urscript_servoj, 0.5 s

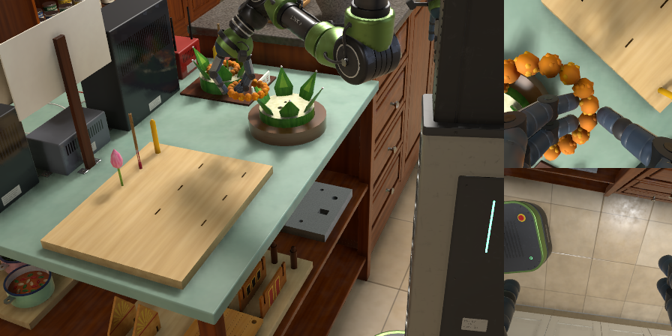R joints -28 45 35 19 -115 31, 563 71 188, 0 0 -100, 100 0 0, 126, tips 0 -75 146, 12 74 147, -12 74 147. L joints 45 -4 105 -45 -81 -113, 292 569 185, -7 14 -99, -38 91 15, 16, tips 0 17 145, 12 -17 146, -12 -16 147. Torso joints 804. Base. Camera -1114 174 896, 81 21 -55, 20 -98 -7
servoj([-0.4853, 0.7897, 0.6091, 0.3371, -2.0146, 0.5341]) # right
rq_move(0) # right
set_thumb([0.000, -0.075, 0.146]) # right
set_index([0.012, 0.074, 0.147]) # right
set_middle([-0.012, 0.074, 0.147]) # right
servoj([0.7837, -0.0669, 1.8253, -0.7865, -1.4178, -1.9792]) # left
rq_move(223) # left
set_thumb([0.000, 0.017, 0.145]) # left
set_index([0.012, -0.017, 0.146]) # left
set_middle([-0.012, -0.016, 0.147]) # left
set_torso([0.804])
set_base([0.000, 0.000, 0.0000])

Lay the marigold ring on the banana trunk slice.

servoj([-0.4855, 0.7876, 0.6133, 0.3379, -2.0164, 0.5350]) # right
servoj([0.4664, 0.0725, 1.5316, -0.8271, -1.4525, -1.7290]) # left
rq_move(253) # left
set_thumb([0.000, 0.006, 0.141]) # left
set_index([0.012, -0.007, 0.143]) # left
set_middle([-0.012, -0.005, 0.143]) # left
set_base([0.000, 0.000, -0.0005])
